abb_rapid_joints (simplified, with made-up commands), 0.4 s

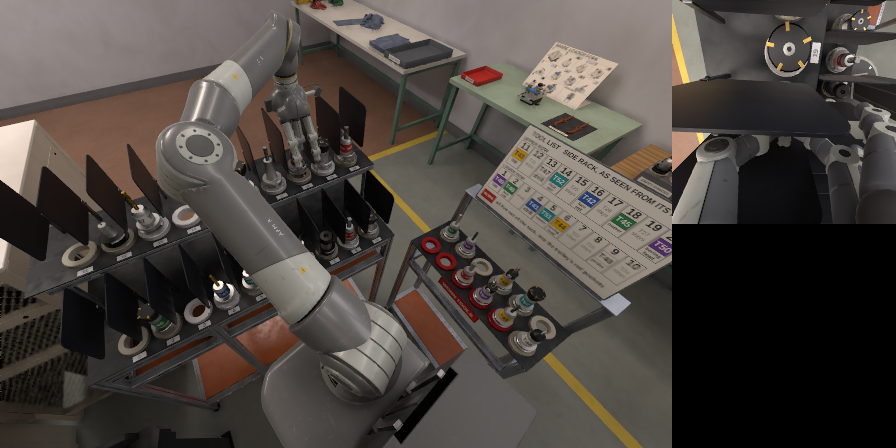R joints -17 58 -85 75 -84 -115 -9, 624 -251 1338, 0 0 -100, -98 18 0, 9, tips 0 -18 175, 30 95 176, 0 15 178, -30 100 174. Torso joints 980. Base. Head -40 52. Camera 0 108 1842, 47 -40 -79, -64 -77 0
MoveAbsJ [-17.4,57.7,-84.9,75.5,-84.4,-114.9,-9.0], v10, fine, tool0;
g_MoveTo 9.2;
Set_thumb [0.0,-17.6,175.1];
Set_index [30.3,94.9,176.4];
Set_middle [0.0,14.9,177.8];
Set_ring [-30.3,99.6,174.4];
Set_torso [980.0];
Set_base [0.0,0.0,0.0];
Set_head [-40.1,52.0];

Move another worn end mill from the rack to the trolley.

MoveAbsJ [-14.7,52.7,-84.9,67.2,-83.1,-124.0,-0.1], v200, fine, tool0;
g_MoveTo 0.0;
Set_thumb [0.0,6.4,162.8];
Set_index [30.3,94.5,176.6];
Set_middle [0.0,-22.4,155.9];
Set_ring [-30.3,94.3,176.2];
Set_base [0.1,0.0,0.0];
